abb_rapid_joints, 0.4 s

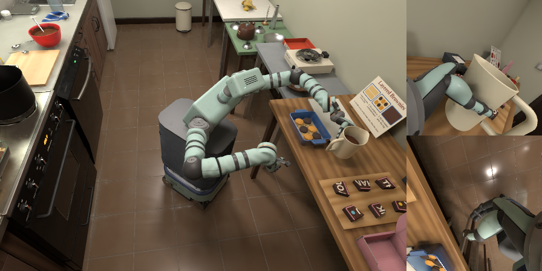R joints 126 89 -78 109 -78 81 -46, 572 -153 949, 29 89 -35, -11 -33 -94, 32, tips 13 17 104, 18 61 105, 3 62 106. L joints 123 68 -82 83 81 -24 118, 777 96 1031, 32 -90 -28, -94 -34 0, 81, tips 12 10 103, 17 -92 103, 2 -91 105. Torso joints 53. Base. Camera 636 -908 1858, -36 55 -75, 81 59 4
T_ROB_R: MoveAbsJ [125.7,88.6,-78.1,109.1,-78.0,80.8,-46.4], vmax, fine, tool0;
T_ROB_R: g_MoveTo 31.5;
T_ROB_R: Set_thumb [12.8,17.3,104.1];
T_ROB_R: Set_index [17.7,61.1,104.9];
T_ROB_R: Set_middle [3.5,61.8,105.6];
T_ROB_L: MoveAbsJ [123.5,67.7,-82.2,83.4,80.8,-24.3,118.3], vmax, fine, tool0;
T_ROB_L: g_MoveTo 80.6;
T_ROB_L: Set_thumb [11.6,10.0,103.0];
T_ROB_L: Set_index [16.7,-91.8,102.6];
T_ROB_L: Set_middle [1.9,-91.0,104.6];
Set_torso [53.4];
Set_base [0.0,0.0,0.0];

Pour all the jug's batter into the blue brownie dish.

T_ROB_R: MoveAbsJ [125.7,88.6,-78.1,109.2,-78.0,80.7,-46.4], vmax, fine, tool0;
T_ROB_R: g_MoveTo 31.8;
T_ROB_R: Set_thumb [12.2,17.0,104.1];
T_ROB_R: Set_index [17.7,61.8,104.8];
T_ROB_R: Set_middle [3.5,62.5,105.1];
T_ROB_L: MoveAbsJ [123.5,67.9,-82.1,83.7,80.7,-24.4,118.5], vmax, fine, tool0;
T_ROB_L: g_MoveTo 73.7;
T_ROB_L: Set_thumb [14.6,-20.1,104.9];
T_ROB_L: Set_index [16.7,-65.2,106.9];
T_ROB_L: Set_middle [3.4,-68.2,105.5];
